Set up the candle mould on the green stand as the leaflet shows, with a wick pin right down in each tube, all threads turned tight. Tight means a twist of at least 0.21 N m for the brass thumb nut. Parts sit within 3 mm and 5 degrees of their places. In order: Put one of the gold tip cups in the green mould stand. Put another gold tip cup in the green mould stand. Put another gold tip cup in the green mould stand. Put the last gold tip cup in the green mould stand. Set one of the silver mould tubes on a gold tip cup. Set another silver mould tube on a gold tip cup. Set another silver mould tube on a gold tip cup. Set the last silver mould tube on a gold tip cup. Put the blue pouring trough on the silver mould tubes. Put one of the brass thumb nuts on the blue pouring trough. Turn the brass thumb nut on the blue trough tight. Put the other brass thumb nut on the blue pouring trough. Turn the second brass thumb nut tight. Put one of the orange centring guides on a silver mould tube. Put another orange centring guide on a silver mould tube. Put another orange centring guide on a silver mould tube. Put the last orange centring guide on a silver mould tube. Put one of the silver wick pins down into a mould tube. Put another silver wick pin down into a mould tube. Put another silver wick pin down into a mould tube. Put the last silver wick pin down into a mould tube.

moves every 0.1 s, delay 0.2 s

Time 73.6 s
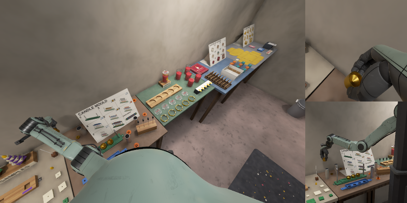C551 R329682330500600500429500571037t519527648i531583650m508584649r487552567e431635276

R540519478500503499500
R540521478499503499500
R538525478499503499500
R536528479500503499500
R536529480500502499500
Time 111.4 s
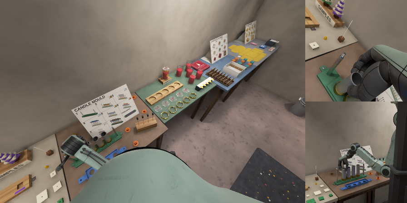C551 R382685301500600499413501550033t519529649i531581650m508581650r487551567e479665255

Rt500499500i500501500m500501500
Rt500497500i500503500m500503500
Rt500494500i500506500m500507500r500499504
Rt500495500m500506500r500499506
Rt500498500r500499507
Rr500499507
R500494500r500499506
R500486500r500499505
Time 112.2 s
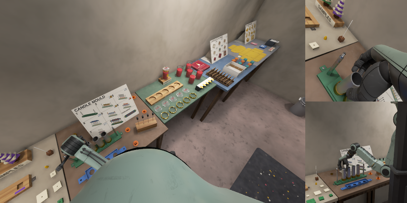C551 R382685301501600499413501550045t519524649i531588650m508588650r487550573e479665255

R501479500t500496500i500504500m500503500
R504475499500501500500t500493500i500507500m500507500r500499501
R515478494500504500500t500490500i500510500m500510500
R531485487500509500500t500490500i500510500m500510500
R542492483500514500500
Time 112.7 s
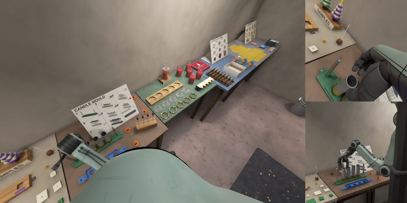C551 R383676300500600499413500550051t519521649i531591650m508591650r487549580e476664256

R547498481500517499500
R543512483500516499500
R535529486500512499500
R528542489500509499500
R522547491500507499500
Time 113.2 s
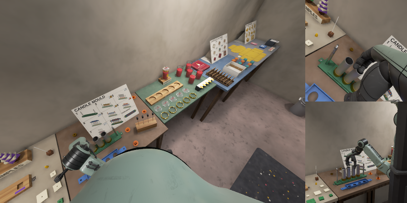C551 R403674292499600500429499570070t519512649i531601650m508601650r487548579e493667247

R517545493500505500500
R512541495500503500500
R508532497
R504522499
R501512500
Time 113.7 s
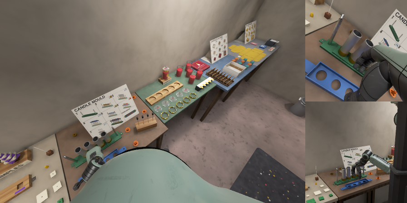C551 R415699288500600500438500578071t519511649i531601650m508601650r487548579e516665239

R501505500
hold
R500500500
hold
R499504500
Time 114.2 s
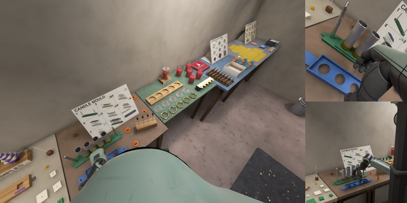C551 R416704287500600500438500578071t519511649i531601650m508601650r487548579e517665238

R499510500
R500514499
R500515499t500502500i500499500
R500514500t500506500i500496500m500496500
R500511500t500507500i500495500m500495500
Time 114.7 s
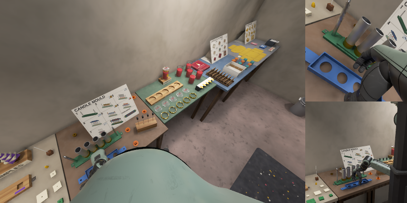C551 R416708287500600500438500578071t519512649i531601650m508601650r487548579e518665238

R500508500i500495500m500495500
Rt500504500i500495500m500495500
Rt500499500i500495500m500495500
Ri500495500m500495500
Rt501504500i500498500m500499500
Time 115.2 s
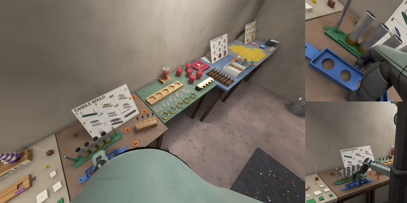C551 R415713287500600500438500578058t519517649i531594650m508594650r487548579e518664238

Rt501513499i499497500m500497499r500501497
Rt502521497i499494499m500494498r500500496
Rt501520497i499492499m500492498
Rt501520497i499489499m500490498r500500497
R500494500m500489498r500500497
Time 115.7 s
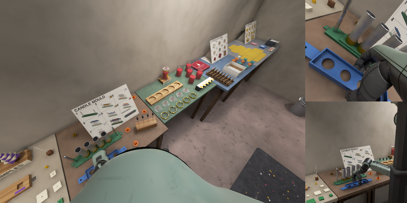C551 R415713287500600500438500578055t520519649i531594650m508593650r487549576e518664238

R500486500r500500497
R499474501r500501497
R498462503r500501497
R496454505
R495449508r500501497
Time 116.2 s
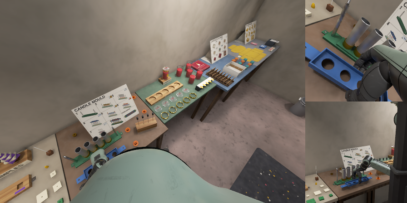C551 R415702288500600500438500578055t519519649i531593650m508593650r487549571e516665238

R493447510
R492447511
R491448513r499502498
R489449516
R483462525500501499500
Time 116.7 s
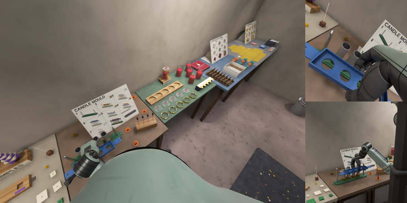C551 R412677292499600500438500578055t519519649i531593650m508593650r487550568e503667243

R476482536
R473499539
R476508536
R484513525
R493514512
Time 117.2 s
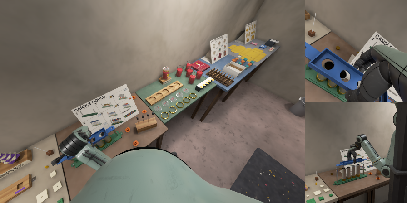C551 R401665309501600499438501579055t519519649i531593650m508593650r486552567e480665255

R498509504
R499504500
hold
hold
hold
